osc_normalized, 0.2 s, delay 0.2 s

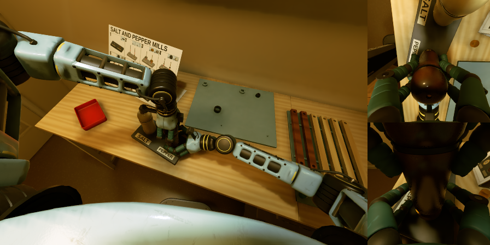R 377 93 53, 12 92 -38, 99 -13 0, 63, tips 19 -40 131, 19 39 131, -19 39 131, -19 -40 131. L 375 92 133, 0 0 -100, 99 -13 0, 35, tips 19 25 130, 19 -25 131, -19 -26 131, -19 27 131. Base. Camera 123 9 608, 53 7 -84, 13 -99 0

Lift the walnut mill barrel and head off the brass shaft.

[0.000, 0.000, 0.000, 0.000, 0.000, 0.000, -0.12, 0.000, 0.000, 0.000, 0.000, 0.000, 0.000, 0.000, 0.000, 0.000, 0.000, 0.000, 0.000, 0.001, 0.000, 0.065, 0.000, 0.000, 0.000, 0.65, 0.000, 0.000, 0.000, 0.000, 0.000, 0.000, 0.000, 0.000, 0.000, 0.000, 0.000, 0.000, 0.000, 0.000, 0.000]
